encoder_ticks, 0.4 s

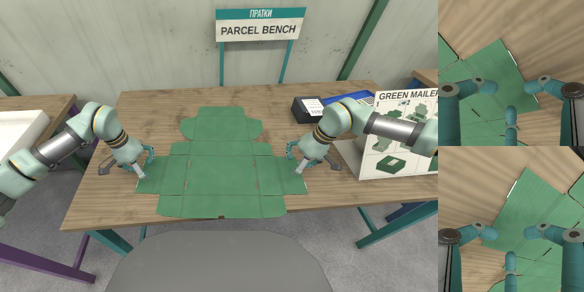R joints 79 53 -95 95 -112 79 108, 508 -270 34, 3 22 -97, -1 98 22, 43, tips 0 -29 132, 26 14 133, -26 14 133. L joints 53 48 -55 98 -139 108 96, 493 260 29, 1 -22 -98, 1 98 -22, 43, tips 0 30 133, 26 -15 133, -26 -15 133. Torso joints 356. Base. Head 0 48. Camera 104 0 589, 67 0 -75, 0 -100 0
2950,2646,967,3131,775,2951,3281,43,0,-29,132,26,14,133,-26,14,133,2649,2594,1417,3163,468,3281,3144,43,0,30,133,26,-15,133,-26,-15,133,356,0,0,2048,2048,2594

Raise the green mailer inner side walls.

2941,2670,961,3155,772,2954,3280,43,0,-29,132,26,14,133,-26,14,133,2649,2596,1414,3162,469,3286,3144,43,0,30,133,26,-15,133,-26,-15,133,356,0,0,2048,2048,2594
